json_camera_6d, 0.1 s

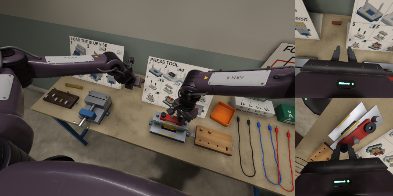R 170 108 698, 0 61 79, -57 -65 50, 24. L -66 -80 783, 17 10 98, 95 26 -19, 23. Base. Camera 1617, 0 -60 -80
{"right": {"position": [0.170, 0.108, 0.698], "rotation": [-0.823, 0.453, -0.344, -0.569, -0.651, 0.502], "gripper": 0.024}, "left": {"position": [-0.066, -0.080, 0.783], "rotation": [0.270, -0.962, 0.046, 0.947, 0.256, -0.193], "gripper": 0.023}, "base": [0.000, 0.000, 0.000]}

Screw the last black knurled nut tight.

{"right": {"position": [0.169, 0.108, 0.698], "rotation": [-0.979, 0.161, -0.123, -0.202, -0.776, 0.598], "gripper": 0.000}, "left": {"position": [-0.066, -0.080, 0.783], "rotation": [0.270, -0.962, 0.046, 0.947, 0.256, -0.193], "gripper": 0.023}, "base": [0.000, 0.000, 0.000]}
